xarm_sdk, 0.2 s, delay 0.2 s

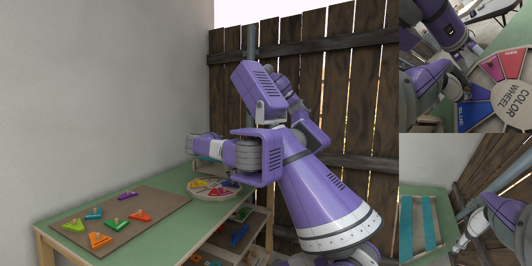R 474 -409 436, 0 0 -100, 87 -50 0, 96, tips 15 -12 123, 21 106 124, 4 106 125, -13 107 122. L 384 -83 42, -5 -1 -100, 99 -12 -5, 9, tips 15 -32 125, 24 -57 126, 6 -55 126, -10 -40 63. Base. Camera -342 800 469, 74 -66 -14, -67 -74 -2
right.set_servo_cartesian([474.2, -408.9, 436.1, 180.0, 0.2, 60.2])
right.set_gripper_position(850)
right.move_thumb(14.9, -12.1, 123.1)
right.move_index(21.1, 105.7, 124.2)
right.move_middle(4.0, 106.4, 125.3)
right.move_ring(-12.5, 106.7, 121.6)
left.set_servo_cartesian([384.1, -83.2, 42.1, -177.1, 1.2, 83.1])
left.set_gripper_position(83)
left.move_thumb(14.6, -31.7, 124.5)
left.move_index(23.8, -57.0, 125.7)
left.move_middle(6.5, -55.2, 125.9)
left.move_ring(-10.0, -40.2, 63.2)
base.move(0.0, 0.0, 0.0)

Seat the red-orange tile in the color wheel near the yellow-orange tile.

right.set_servo_cartesian([474.1, -408.8, 436.2, 180.0, 0.2, 60.2])
right.move_thumb(14.9, -12.0, 123.1)
right.move_index(21.1, 105.6, 124.3)
right.move_middle(3.9, 106.3, 125.3)
right.move_ring(-12.6, 106.7, 121.6)
left.set_servo_cartesian([385.0, -77.4, 61.5, -177.0, 0.7, 84.4])
left.set_gripper_position(220)
left.move_thumb(14.5, -22.8, 124.5)
left.move_index(23.7, -67.9, 125.6)
left.move_middle(6.5, -67.6, 125.9)
left.move_ring(-10.0, -40.1, 63.9)
base.move(-0.1, 0.0, 0.0)
